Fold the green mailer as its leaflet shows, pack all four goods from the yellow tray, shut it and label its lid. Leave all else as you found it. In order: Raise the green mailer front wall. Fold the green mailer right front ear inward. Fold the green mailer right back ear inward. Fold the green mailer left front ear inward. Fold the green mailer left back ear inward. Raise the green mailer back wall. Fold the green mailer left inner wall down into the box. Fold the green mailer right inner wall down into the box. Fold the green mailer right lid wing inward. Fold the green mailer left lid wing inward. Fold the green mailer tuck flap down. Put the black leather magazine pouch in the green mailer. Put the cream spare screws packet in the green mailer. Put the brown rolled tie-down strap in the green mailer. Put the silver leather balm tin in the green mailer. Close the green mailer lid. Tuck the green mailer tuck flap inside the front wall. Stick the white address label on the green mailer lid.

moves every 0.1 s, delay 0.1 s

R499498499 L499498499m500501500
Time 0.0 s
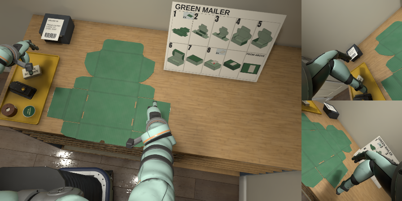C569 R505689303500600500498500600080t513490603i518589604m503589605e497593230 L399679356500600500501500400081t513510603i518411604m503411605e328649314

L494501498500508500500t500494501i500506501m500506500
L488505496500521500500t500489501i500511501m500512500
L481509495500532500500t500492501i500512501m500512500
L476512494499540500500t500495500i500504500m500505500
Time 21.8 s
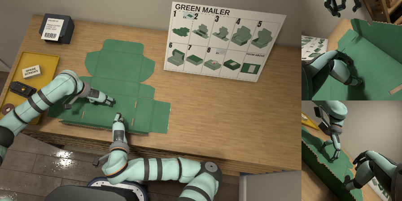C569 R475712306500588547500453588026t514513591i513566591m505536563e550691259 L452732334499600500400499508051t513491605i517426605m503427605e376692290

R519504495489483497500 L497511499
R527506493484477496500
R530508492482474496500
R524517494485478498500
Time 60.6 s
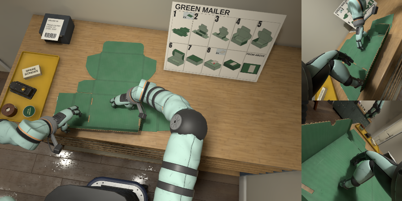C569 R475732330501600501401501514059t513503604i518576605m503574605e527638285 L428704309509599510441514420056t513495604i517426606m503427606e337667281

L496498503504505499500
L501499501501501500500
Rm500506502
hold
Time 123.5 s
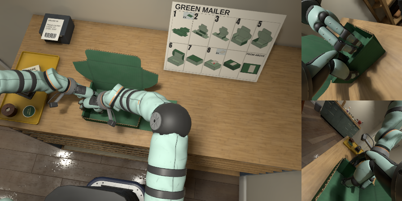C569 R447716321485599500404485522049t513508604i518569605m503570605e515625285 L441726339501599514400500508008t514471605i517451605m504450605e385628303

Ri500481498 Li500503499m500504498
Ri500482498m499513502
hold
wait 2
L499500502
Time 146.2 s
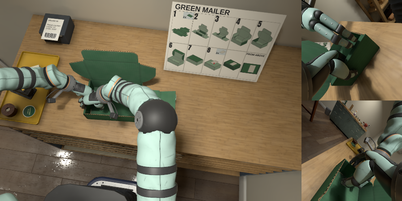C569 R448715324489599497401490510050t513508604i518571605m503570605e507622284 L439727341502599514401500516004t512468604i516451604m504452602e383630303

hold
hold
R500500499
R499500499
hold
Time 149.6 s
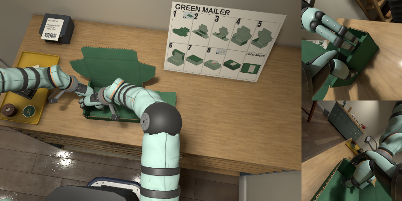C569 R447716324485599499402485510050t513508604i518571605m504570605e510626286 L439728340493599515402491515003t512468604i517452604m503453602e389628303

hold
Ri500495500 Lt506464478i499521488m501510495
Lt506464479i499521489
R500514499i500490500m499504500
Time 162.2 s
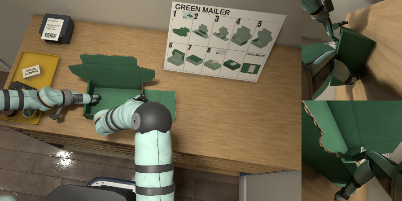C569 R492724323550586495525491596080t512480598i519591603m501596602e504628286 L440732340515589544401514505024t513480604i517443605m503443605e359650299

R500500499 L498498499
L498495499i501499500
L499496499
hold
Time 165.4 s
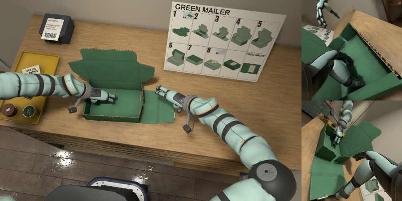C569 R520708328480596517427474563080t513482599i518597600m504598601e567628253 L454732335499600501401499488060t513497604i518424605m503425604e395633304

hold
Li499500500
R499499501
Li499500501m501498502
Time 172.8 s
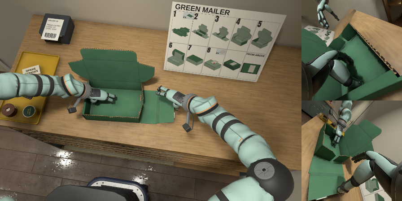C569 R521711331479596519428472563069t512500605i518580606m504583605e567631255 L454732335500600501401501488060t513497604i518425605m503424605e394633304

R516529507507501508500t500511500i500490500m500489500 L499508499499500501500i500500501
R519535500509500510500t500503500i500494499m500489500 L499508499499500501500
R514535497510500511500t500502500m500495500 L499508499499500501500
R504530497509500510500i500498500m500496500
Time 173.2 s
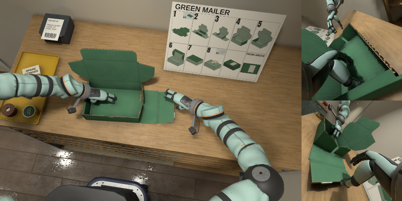C569 R527724331466590529432456559053t513506605i518571605m504573605e572652251 L454732335502600501401502487060t513497604i518424606m504425606e393634304

R493517499507498507500t500507500m500501500 L498508499
R485505500504495504500t500499500m500499500 Lt500499501m499491501
R482499500502494502500t500503500i500497500m500498500
R483498500500494501500t500498500i500500499
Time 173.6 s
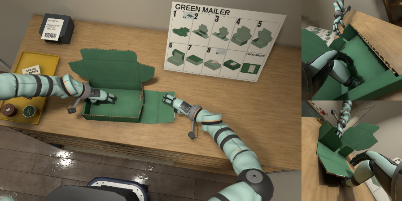C569 R521728331457585532432447551049t512509605i518570606m504571606e570660251 L454732335501600501401501487060t513497605i518424606m503425606e393634304

R491498500
R496498500500499500500i500501500 Lt500501500i500499500m499492501
R498499500t502500500 Lt500496500i500502500m500499500
Lt501490500i500505500m500503500
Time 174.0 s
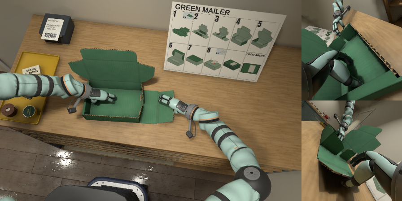C569 R520728331457585531431447549050t512507605i518570605m504571606e570660253 L454732335501600501401501487060t512498605i518425606m503425605e393634304

R497497501500500499500 Lt501484500i500509500m500505500
R493488502500498499500 Lt501485500m500504500
R491480502499496499500t502501500 Lt501488500i500506500m500503500
R491479501499496498500 Lt501491500i500504500m500502500
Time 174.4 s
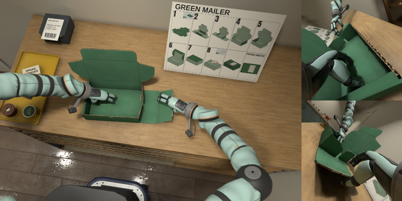C569 R518724331457585529429448547050t513507605i518570605m504570606e570656254 L454732335500600501401500487057t512496605i518426606m503426605e394634304

R490479501499498498500 Lt500494500i500502500m500500501
R488478501498499498500 Lt500496500i500501500m500499500
R485477501498498498500t500501500 Lt500498500
R481476502499497498500
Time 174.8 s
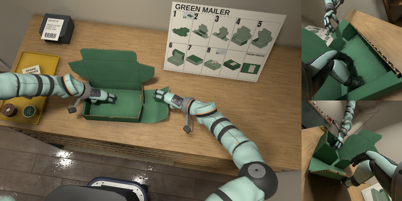C569 R513715332459587526426451546051t513507605i518570605m504570606e569648255 L454732335500600501401500487057t512496604i518426605m503427605e394633304

R477476502499497498500t500502500 Lt500499500i499500500
R473479501498498497500
R470481502498498497500t500503500 Li500499500
R469484502498497497500 Lt500499500
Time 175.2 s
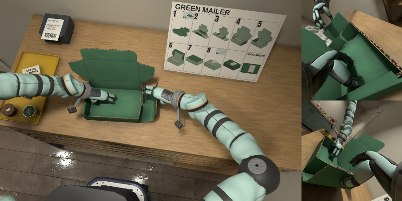C569 R502706332461589523422455544051t513507604i518570605m504570606e566640259 L454732335500600500401500487057t512496604i518426605m503427605e394634304

R468489502498497497500 Lm500498500
R467493502498497497500
R467496502498497497500t500503500 Lt500500501m500498501
R469500502499498497500
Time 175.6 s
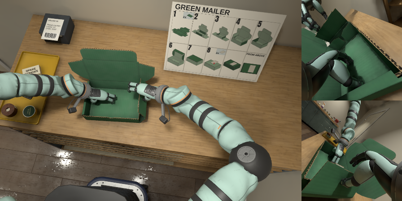C569 R488702333465592518418460542050t513508604i518570605m504570606e558635266 L454732335500600500401500487057t512496604i518426605m503426604e394634304

R475502501499498497500
R486501501
R495499501t501502500
hold
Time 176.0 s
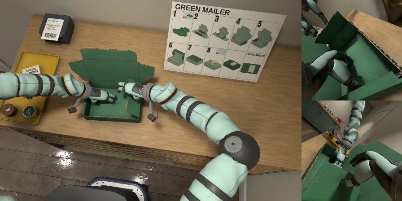C569 R481703333467593517417463541049t512509604i518570605m504570606e554633270 L454732335500600501401500487057t512496605i518426605m503426605e394633304

hold
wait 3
R498500501t501501500
hold
Rt501501500
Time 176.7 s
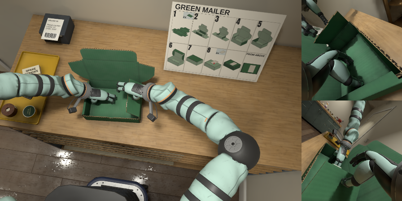C569 R481703334467593517417463541049t513508604i518570605m504570606e554634270 L454732335500600501401500487057t512496605i518426605m503426605e394633304

hold
Rt501503500i500499500m500499500
R509499500500501501500t500502500
R525498499501503502500t501514499i500492500m500495499
R538498498501504503500t502528494i500482497m500490498
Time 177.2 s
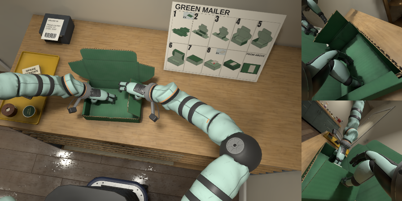C569 R489703333465592519419461543038t513516604i518566605m504567605e557634267 L454732335500600501401500487057t513495605i518426605m503426605e394633304

R545498498501504503500t503538486i499474493m500485496
R548498497500505500500t499492501i500504500m500500501
R548498495498506497500t498476505
R547500494497507495500t498470506i501516503m500508502
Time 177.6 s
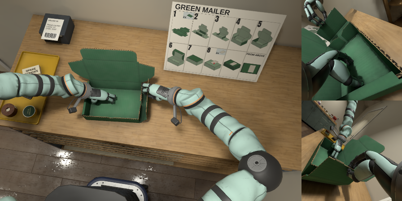C569 R511702331468592521422462550033t513517604i517563605m504564605e566634257 L454732335500600501401500487057t512496605i518426605m503426605e394633304

R546502494495506493500t500488501i501506501m500503500
R542509495493504490500t500499500
R536520498492502487500i500499500
R523528500494501491500
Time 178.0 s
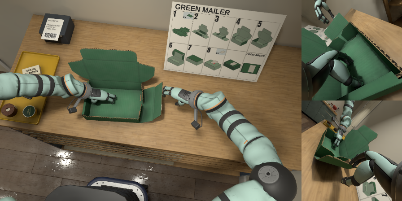C569 R529709329482598513421478557041t513512605i518566605m504566605e567629253 L454732335500600501401500487057t512496605i518426605m503426605e394633304

R506532501498500497500
R488523503504497502500t500501500
R472508506509493505500
R468494507510490506500
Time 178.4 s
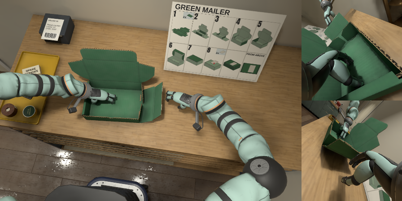C569 R524717330479596517419473551040t513513605i518566605m504566605e567638256 L454732335500600501401500487057t512496605i518426605m503426605e394633304

R471485507507488505500
R473483506505486504500
R472485507505485505500
R469490508504485506500
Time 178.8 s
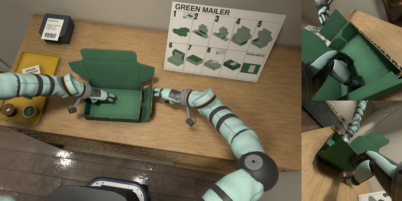C569 R510710334466592520412461527040t513513605i518566605m504566605e564641261 L454732335500600501401500487057t512496605i518426605m503426605e394633304

R468494507504486506500
R468499507504488506500m499500500
R469504506503490506500
R474508504502494506500i500501500
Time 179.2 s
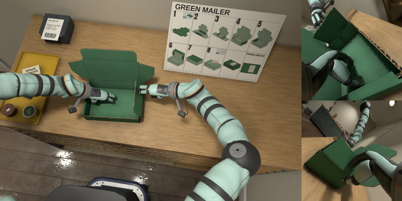C569 R497710336455588518412453511039t513513605i518564605m503565605e557647269 L454732335500600501401500487057t512496605i518426605m503426605e394633304

R481512503501498507500
R487514502501498504500
R491514502501497500500i500503501
R493513502500498493500i500503501m501500500
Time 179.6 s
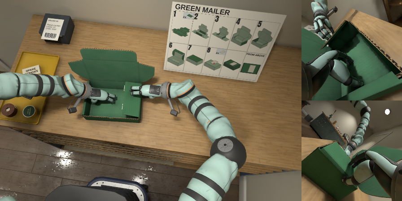C569 R491716337450585517414449506040t513513605i518566605m503565605e553655272 L454732335500600501401500487057t512496605i518426605m503426605e394633304

R493512501500500485500
R493511500499500482500i500501500
R494510500499500481500
R496509501499500481500
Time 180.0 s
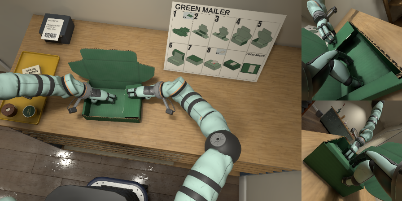C569 R490721337471594516405469506043t512511605i518567606m504566605e548648276 L454732335500600501401500487057t512496605i518426605m503426605e394633304

R496507501499500483500t501503500i500498500
R497503501499501488500t501508499i500494499m500498500
R499501500
Rt501509499m500498500
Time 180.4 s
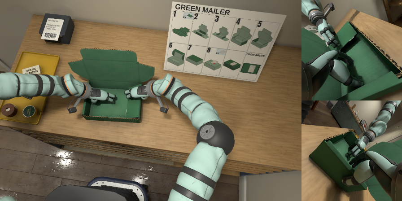C569 R490723338487598515401486507039t512513604i518565605m504565605e543642278 L454732335500600501401500487057t512496605i518426605m503426605e394633304

Rt501510499i500495500m500498500
Rt501508499i500496500
Ri500497500
R499500501500500498500t501512498i500494499m500497499
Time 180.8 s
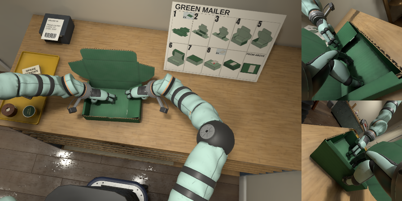C569 R490723338487598515401486507037t512514604i518564605m504563605e543642278 L454732335500600501401500487057t512496605i518426605m503426605e394633304

R499501502500500496500t501513498i500493499
R500502502500500494500t501515497i500491498m500496499
R501503501500500494500t501516497i500492499m500496500
R502503501500500495500t501516497i499492499m500496500
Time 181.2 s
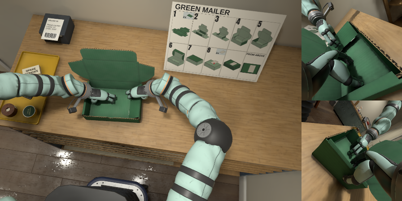C569 R491724338494599515400493507027t513519603i518559605m504559604e541639280 L454732335500600501401500487057t512496605i518426605m503426605e394633304

R502503501499500496500t501516497i499492499m500496500
R502503500499500496500t500515497i500491498m500496500
R501503500500500496500t501515496i500490497m500495499
R501504501t501515496i500489497m500495499
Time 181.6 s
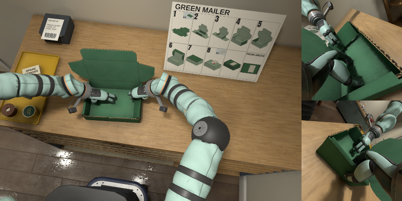C569 R493725338500599514400499507017t513526603i518556604m504556604e539638280 L454732335500600501401500487057t512496605i518426605m503426605e394633304

R501505500t501516495i499488496m500494498
R501505500t501516495i499487496m500494498
R501506501t502517494i500487496m500494498
Rt502517494i500486496m500493498
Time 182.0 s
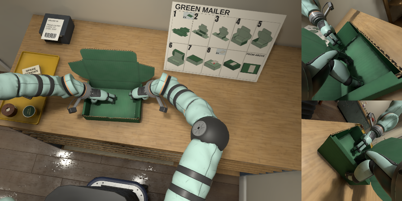C569 R493726338501599514400500507012t512528603i517553604m504554604e539638280 L454732335500600501401500487057t512495605i518426605m503426605e394633304

Rt502519493
R500504500t502519493i499486495m500493498
Rt502521492i499486495
hold
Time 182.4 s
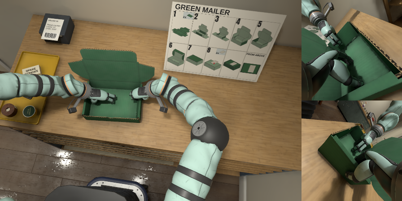C569 R493726338501599515400500507010t512529603i517552604m504552604e539639280 L454732335500600501401500487057t512495605i518426605m503426605e394633304

Rt503522491i500485494m500493497
hold
R499503501t503523489i499484493m500492496
R499502501
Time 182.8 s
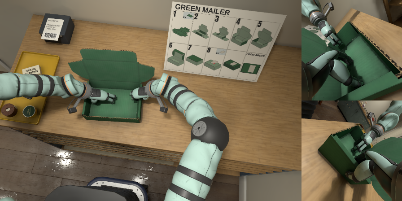C569 R493726338501599514400500507009t512530602i517551604m503552604e539639280 L454732335500600501401500487057t512496605i518426605m503426605e394633304

R499501500t503524488i499483492m501491496
R499501501
Rt504525488i500481492m501490496
Rt504526487i499481491
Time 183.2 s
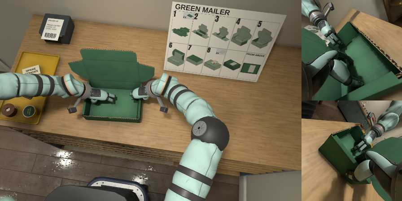C569 R493726338501599514400500507008t512530602i516551604m504552604e539638280 L454732335500600501401500487057t512496605i518426605m503426605e394633304

hold
Rt505528486i501480491m500490495
Rt504529485m500490495
hold
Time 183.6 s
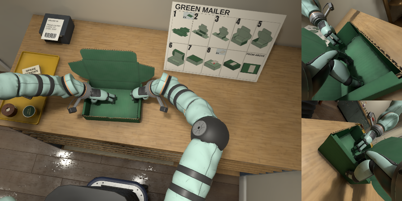C569 R493726338501599514400500507007t513531602i518550604m504551604e539638280 L454732335500600501401500487057t512496605i518426605m503426605e394633304

Rt504530483i498480490m500489494
R499499501
R499498501
hold
